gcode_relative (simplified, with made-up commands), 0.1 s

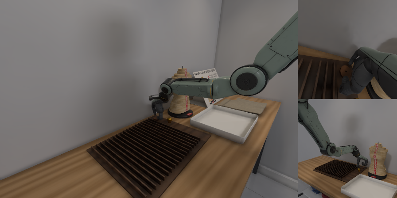R 728 -129 23, 0 0 -100, 80 -60 0, 30, tips 22 23 129, 22 90 130, 8 52 90, -13 48 80. Camera 285 552 416, 57 -76 -31, -81 -59 -2

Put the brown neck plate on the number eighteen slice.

G91 G1 X0.2 Y-0.1 Z-4.2 A0.0 B0.0 C0.0 S29.8
